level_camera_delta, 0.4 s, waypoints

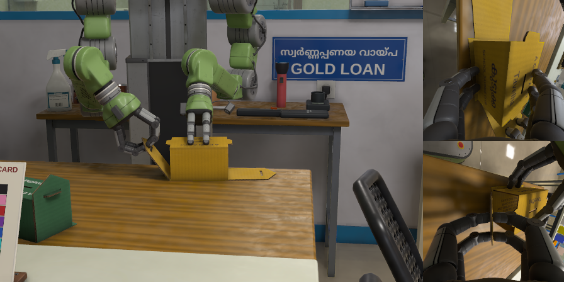R -149 371 1402, 59 81 1, 81 -59 1, 0, tips 18 -10 130, 18 4 130, -18 4 129, -18 -10 129. L -35 395 1440, 0 79 -61, 0 -61 -79, 93, tips 18 76 146, 18 -34 151, -18 -34 151, -18 76 146. Base. Camera 442, 0 25 97, 100 1 0

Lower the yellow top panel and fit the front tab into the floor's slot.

R500500499500500500500t500515488i499482489m499478481r499522483 L500505499500500500484t500496501i500502499m500505498r500494503 B500500500
